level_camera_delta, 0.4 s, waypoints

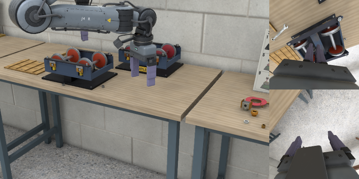R 26 428 1118, 0 100 0, 51 0 -86, 94. L -260 443 1737, 0 100 0, 42 0 -91, 12. Base. Camera 638, 0 39 92, 100 0 0

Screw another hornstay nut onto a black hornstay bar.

R500500500500500500500 L433521573500467500498 B500500500
